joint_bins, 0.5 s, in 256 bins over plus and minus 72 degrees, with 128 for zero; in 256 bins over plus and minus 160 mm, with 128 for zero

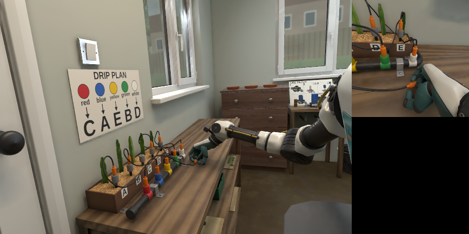R joints 31 50 74 63 -57 16, 581 -532 0, 19 41 -89, 92 -40 1, 14, tips 17 27 106, 17 68 108, 6 43 73, -10 40 66, -21 39 59. Torso joints 188. Base. Camera 191 327 409, 48 -86 -18, -88 -47 -8

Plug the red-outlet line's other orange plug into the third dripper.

128 125 140 103 117 124 37 128 128 128 128 128 128 128 129 129 128 128 128 128 128 128 128 128 128 128
